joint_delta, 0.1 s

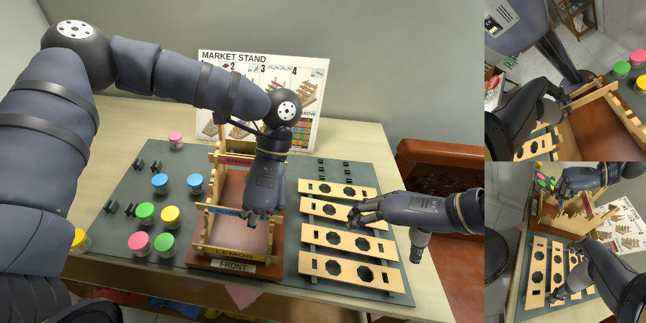R joints 88 62 -93 123 97 -51 -18, 421 -140 937, 0 0 -100, 26 97 0, 96, tips 15 -12 123, 21 106 124, 4 106 125, -13 107 122, -28 104 102. L joints 105 30 -113 104 -49 84 79, 381 119 938, 4 14 -99, 97 22 7, 0, tips 15 -39 124, 24 -53 125, 7 -54 125, -10 -42 56, -22 -42 51. Torso joints 661. Base. Head 22 46. Camera 125 30 1373, 64 26 -72, 38 -93 0

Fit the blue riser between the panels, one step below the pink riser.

Rt500500500i500500501 L505499507486515517496500t502487495i498508497m499505497r500500500l500500500
